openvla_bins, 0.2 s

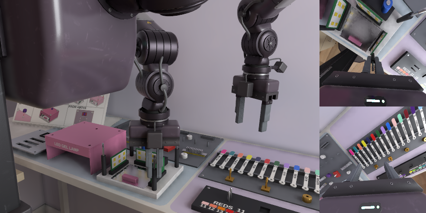R 243 43 728, -1 96 27, 53 24 -81, 67. L -13 152 640, -1 97 26, 100 0 4, 10. Base. Camera 375, 1 -96 -27

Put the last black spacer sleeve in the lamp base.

128 128 128 128 128 128 156 128 128 128 128 128 128 47 128 128 128
